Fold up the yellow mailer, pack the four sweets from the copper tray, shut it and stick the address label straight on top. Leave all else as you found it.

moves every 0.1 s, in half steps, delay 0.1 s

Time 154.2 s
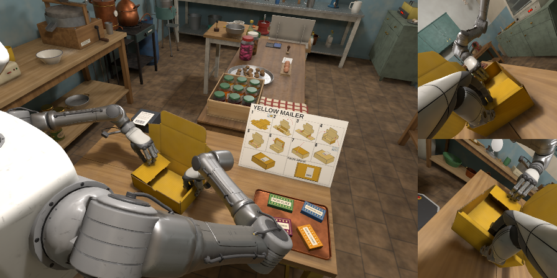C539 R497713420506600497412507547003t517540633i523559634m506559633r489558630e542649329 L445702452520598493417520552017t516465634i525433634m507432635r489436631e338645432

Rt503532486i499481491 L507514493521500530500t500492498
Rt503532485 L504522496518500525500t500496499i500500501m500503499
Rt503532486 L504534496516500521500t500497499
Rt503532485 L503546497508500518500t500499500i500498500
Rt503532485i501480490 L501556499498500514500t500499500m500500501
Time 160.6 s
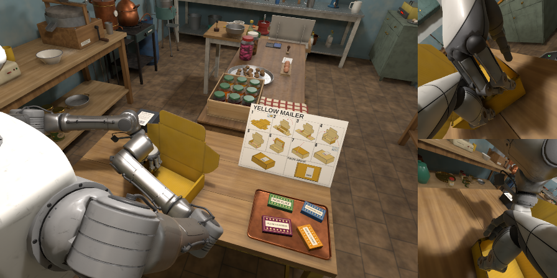C539 R437699432494599491473507596046t513519634i525582636m507580634r489583631e504668348 L445712452495600503416494554012t516465634i525437633m506436633r489438630e349645436

R534480472r499500500 L501500499i501500500m500499500r500499500
R572482455m500500499 L501500499503500503500i500499500
R600492453m500500497 L503500497503500503500t500499499i500499500m500498500r499498500
R611500469m500500497 L504500496503500503500t500500499i500498500m500498500r500498500
R601520487 L504500498502500504500t500503499i500495500m500496500r500496500
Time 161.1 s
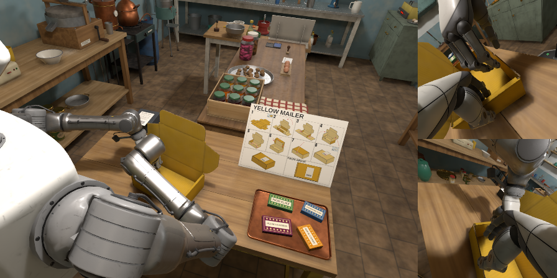C539 R451696424494599488473510596047t513519634i525582636m507582637r489583631e515667340 L446712452492600505416491553017t516468634i526435634m506435634r489436630e349645437

R586548504 L504498498502500504500
R558568508 L501502499503500503500t500502500i500497500m500497500
R526576505 L501506499t500501500r500499500
R504566501 L500508497501500501500t500500501i499496502m500497502r500496501
R499548499 L500508497503500503500t500491499i499501501m500500501r500500501
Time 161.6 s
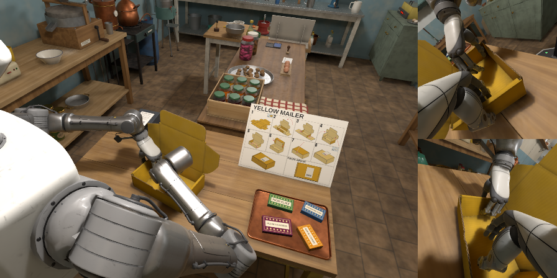C539 R470709424494599487473511596047t513519634i525582636m507582635r488583631e523667330 L446713452489599507416488553026t515471633i526430634m506430634r489432630e351645437

R499534499 L500508497502500504500t501481495i498508498m500504499
R500526497 L500508497502500504500t502478493i498512496m500507498
R500516497e500500500 L503506497t500488496i499506498m500504499
Lt500492498i500504499m500503500r500502499
R501512496i500501500 Lt499494499i500502500m500502500
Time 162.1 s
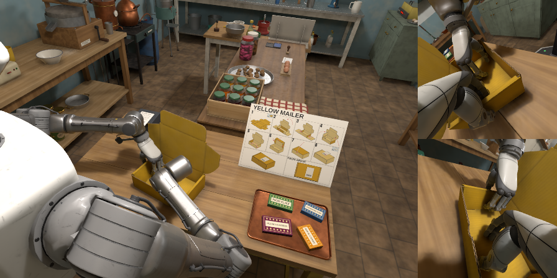C539 R470717424494599488473510596046t513519634i525581636m506581634r488583631e521669328 L446714452487599508417484553019t516466633i524431634m507431634r489432631e352645437

Rm500502502 Lt499496499i500501500m500501500r500501500
Rm500503502 Lt499499500i500499500m500499500r500499500
Rm500504502 L499502499t500488497i500504499m500503499r500501500
Ri500502500 L497498500500500497500t501475491i499512497m500507498r500502499
Rm500505503 L497496500497500494500t503466485i498518494m499510496r500504499
Ri500503500 L497496500495500493500t502468486m499510496r500505499
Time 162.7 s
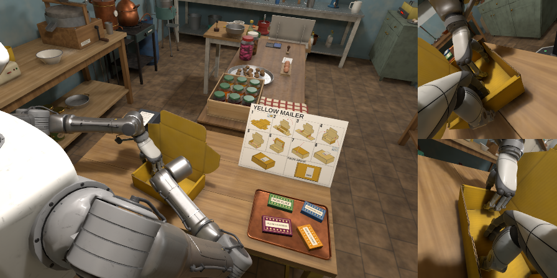C539 R470717425494599489473509596045t513519634i525581635m507580634r488583631e521669328 L446715452488599508416486553017t516465633i525432634m507432634r489433631e352645437

Rm500506503 L499496499495500493500t502468486i498517494m499511496r500504499
Rm500507504 L503494497494500492500t501471487i498516494r500504499
Ri500504501m500509504 L504494496494500489500t501474488i499514495m500508498
Rm500510504 L503494497494500489500t501472487i499515494
Ri500503501m500511504 L500494497492500488500t500472487m500509497
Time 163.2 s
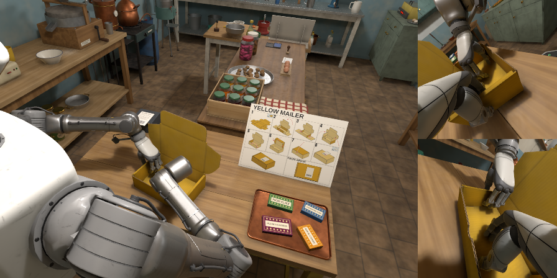C539 R470717425495599489473509596045t513519634i525582635m506578634r488583631e521669328 L445715453496600503416495554004t517458632i524438633m506438633r489438630e349646436

Rm501512504 L500494497491500486500t500471486i497516494m500510496r500502500
L499494499491500486500t500470486
Ri500503500m501513503 L499494499491500486500t500471486i498517493r500503499
Rm501514503 Lt500471486m499511495r500504499
Rm501515504 L503496497498500496500t499471486
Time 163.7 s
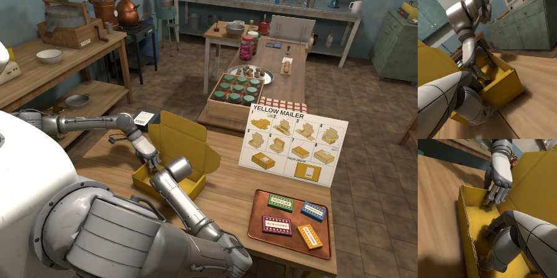C539 R470717424494599489473509596045t513519634i525582635m506579635r488583631e521669328 L445714453508600495416509553003t517457632i525438634m507438634r489437630e346647434

Rm501515504 Lt499471486
Rm501516504 L503496497499500499500t499471486r500505498
Lt499471486
Rm501517504 Lt499471486
Rm501518504 Lt498471486
R500510497 L503496497503500503500t498471486
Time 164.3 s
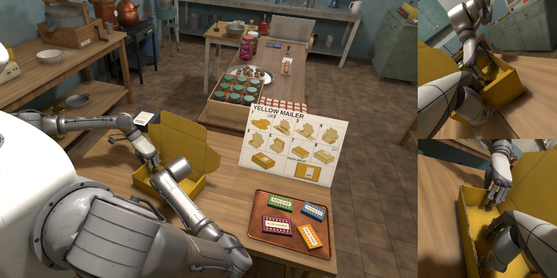C539 R470717424495599489473509596046t513519634i525583635m507579634r488583631e521669328 L445714453509599494416510553003t517458632i526438634m506438634r489438630e346647434

R500508497i500501501m500519504 L504496496505500507500t498471486
R500504497 L504496496507500510500t498472486
R500502497m500520504 L504498496506500511500t498471486i496516493e512488511
R500478497i500499500 L504498496506500511500t497471486r500505498
R499442499i500498499 L504500496508500512500t497471486m500510495
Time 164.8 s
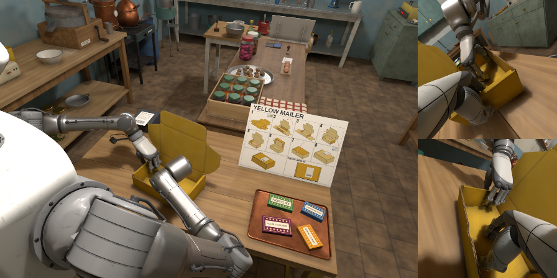C539 R470717424495599489473510596049t513519634i525584636m506584636r488583631e521668328 L445714453502600499416502554003t517458632i526438634m506438634r489438630e347646435

R491412498m500496499 L503500497507498510500t497471486
R481400491m500486497 Lt497471486
R456420489m500486497 Lt497471486
R422452490m500492498 L500500497500500500500t496471486
R404476501 Lt496471486
